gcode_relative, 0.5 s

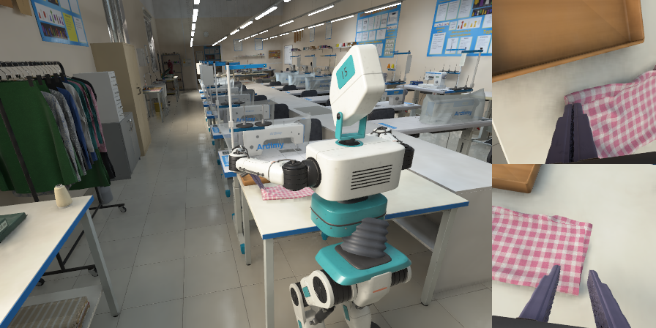R 407 -115 85, 56 -5 -83, -9 -100 0, 43. L 589 179 26, -10 -47 -88, -17 -86 48, 2. Base. Camera -758 658 743, 89 -26 -37, -30 -95 -5

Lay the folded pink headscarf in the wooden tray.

T2 G91 G1 X0.2 Y3.3 Z4.5 A0.0 B0.0 C0.1 S17.5
